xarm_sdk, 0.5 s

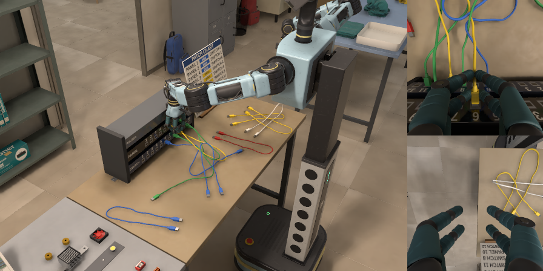R 270 -422 236, 0 0 -100, 0 100 0, 37, tips 19 -27 131, 19 27 131, -19 27 131, -19 -27 131. L 509 238 134, -2 0 -100, 4 100 0, 0, tips 18 7 132, 19 -9 132, -19 -11 130, -19 12 130. Base. Camera -419 1483 1219, 43 -69 -59, -85 -53 0
right.set_servo_cartesian([270.4, -421.9, 236.1, 179.8, 0.0, -179.7])
right.set_gripper_position(285)
right.move_thumb(18.6, -27.0, 131.1)
right.move_index(18.6, 26.7, 130.8)
right.move_middle(-18.6, 26.7, 130.8)
right.move_ring(-18.6, -26.7, 130.8)
left.set_servo_cartesian([508.7, 237.8, 133.7, -180.0, -1.3, 177.9])
left.set_gripper_position(0)
left.move_thumb(18.1, 6.8, 132.4)
left.move_index(18.6, -9.1, 132.2)
left.move_middle(-18.6, -11.4, 130.3)
left.move_ring(-18.6, 11.6, 130.0)
base.move(0.0, 0.0, 0.0)

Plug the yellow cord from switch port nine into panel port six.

right.set_servo_cartesian([271.4, -421.9, 235.7, 179.8, -0.1, -179.7])
right.set_gripper_position(286)
right.move_thumb(18.6, -26.6, 130.8)
right.move_index(18.6, 26.7, 130.7)
right.move_middle(-18.6, 26.7, 130.7)
right.move_ring(-18.6, -26.7, 130.7)
left.set_servo_cartesian([515.6, 238.0, 134.9, -180.1, 0.0, 177.9])
left.move_thumb(18.2, -27.6, 106.7)
left.move_index(18.6, 36.4, 91.6)
left.move_middle(-18.6, 31.2, 96.6)
left.move_ring(-18.6, -30.5, 96.3)
base.move(0.2, 0.0, 0.0)
